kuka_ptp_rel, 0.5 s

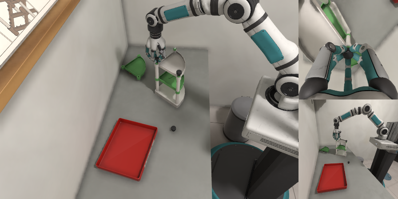R joints 6 44 74 0 62 4, 706 -72 294, 0 0 -100, 98 -18 0, 23, tips 0 -20 146, 18 -6 147, 11 16 146, -12 16 146, -19 -7 146. Torso joints 706. Base. Camera 233 787 1110, 34 -54 -77, -88 -48 -5

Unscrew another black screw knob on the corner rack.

PTP_REL {A1 0.06, A2 -0.02, A3 0.02, A4 0.17, A5 0.05, A6 -55.58}
GRIP(8.7)
